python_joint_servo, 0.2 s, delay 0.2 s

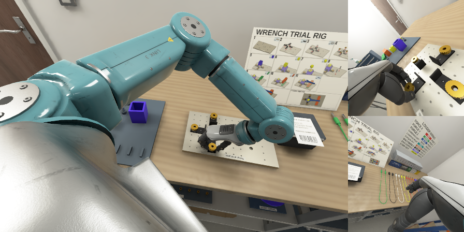R joints 145 50 -124 100 94 -65 46, 537 -280 345, 1 1 -100, 100 0 1, 96, tips 15 -12 123, 21 106 124, 4 106 125. L joints 96 19 -117 96 100 -101 -162, 381 181 39, -3 5 -100, 53 -85 -5, 22, tips 15 -27 124, 24 -64 125, 6 -63 124. Torso joints 346. Base. Head 50 50. Camera 105 59 518, 42 49 -76, 76 -65 0
right.servo_j([2.524, 0.879, -2.158, 1.738, 1.639, -1.126, 0.811])
right.gripper.move(0.096)
right.move_thumb(0.015, -0.012, 0.123)
right.move_index(0.021, 0.106, 0.124)
right.move_middle(0.004, 0.106, 0.125)
left.servo_j([1.674, 0.326, -2.041, 1.675, 1.749, -1.770, -2.825])
left.gripper.move(0.022)
left.move_thumb(0.015, -0.027, 0.124)
left.move_index(0.024, -0.064, 0.125)
left.move_middle(0.006, -0.063, 0.124)
torso.move(0.346)
base.move(0.000, 0.000, 0.000)
head.move(0.868, 0.867)

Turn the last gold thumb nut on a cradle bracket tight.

right.servo_j([2.523, 0.878, -2.157, 1.738, 1.639, -1.126, 0.811])
left.servo_j([1.658, 0.355, -2.009, 1.616, 1.831, -1.767, -2.727])
left.gripper.move(0.029)
left.move_thumb(0.015, -0.023, 0.124)
left.move_index(0.024, -0.069, 0.125)
left.move_middle(0.006, -0.068, 0.124)
head.move(0.866, 0.866)
